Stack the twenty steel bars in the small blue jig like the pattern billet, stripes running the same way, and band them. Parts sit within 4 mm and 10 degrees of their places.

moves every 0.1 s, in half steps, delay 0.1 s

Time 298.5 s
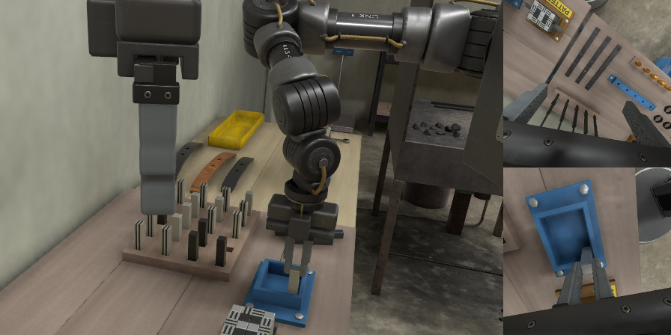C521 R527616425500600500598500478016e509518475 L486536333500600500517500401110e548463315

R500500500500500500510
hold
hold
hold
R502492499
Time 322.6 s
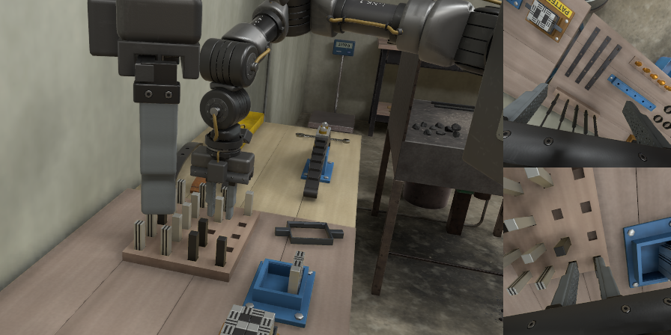C521 R490608459501600500598499478026e520510503 L486536333500600500517500401110e548463315

R416508542
R438510532
R462512519
R483520507
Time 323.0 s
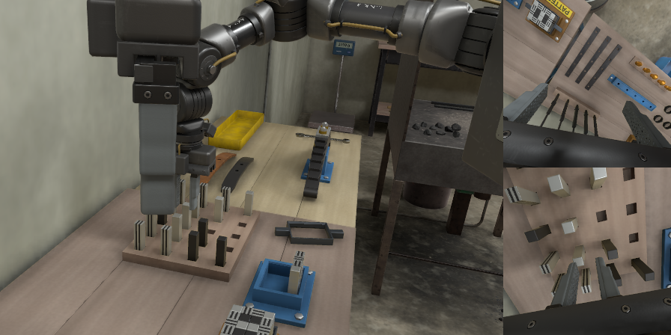C521 R472610468501600500598499478026e517513499 L486536333500600500517500401110e548463315

R496530501
R500532500
R500524500
R500514500e497502497
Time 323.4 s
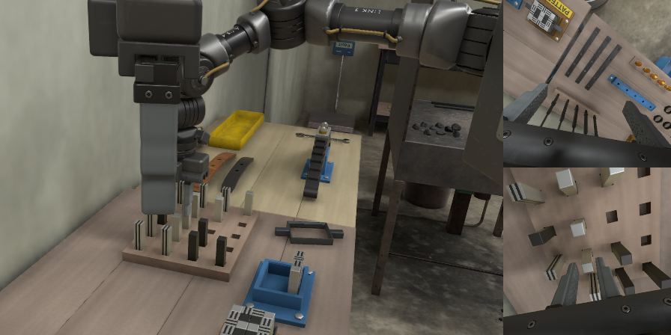C521 R470616469500600500598500478026e516517497 L486536333500600500517500401110e548463315

hold
R501500498
hold
hold
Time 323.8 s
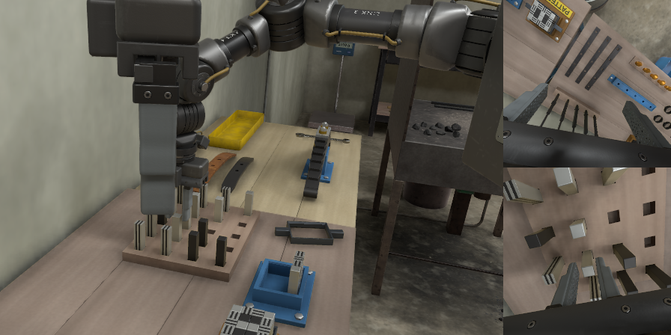C521 R470617469500600501598500478026e516517496 L486536333500600500517500401110e548463316

R500500500498500501487
hold
hold
hold
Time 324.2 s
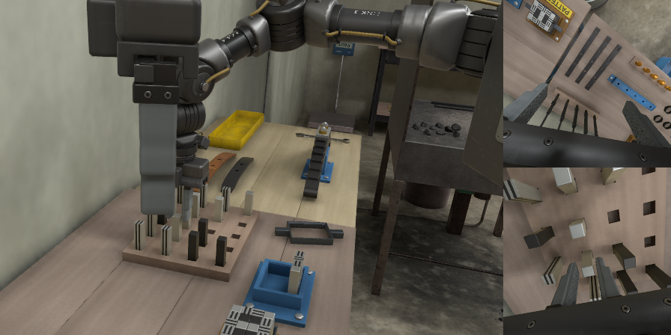C521 R470617469500600500598500478025e516517497 L486536333500600500517500401110e548463316

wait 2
R500494500500500500496
R500486500
R500472500
R502458499
